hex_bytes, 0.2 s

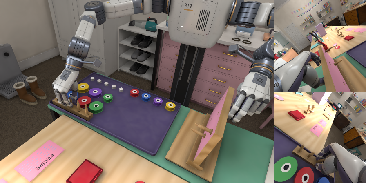R -244 491 552, 0 100 0, -47 0 -88, 5, tips 15 34 125, 24 55 126, 6 53 126, -10 40 66, -21 39 60. L 317 373 401, -26 95 -18, 45 29 85, 46, tips 15 -16 124, 24 -77 125, 7 -77 125, -10 -40 66, -21 -39 59. Base. Camera 535, 3 60 80, 100 -6 0

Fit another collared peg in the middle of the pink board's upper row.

8018007F4800800800FFF8008128008017F1801800800800800800800800800800800800800800800800852800800800800800800800800800800800800800800800800800800
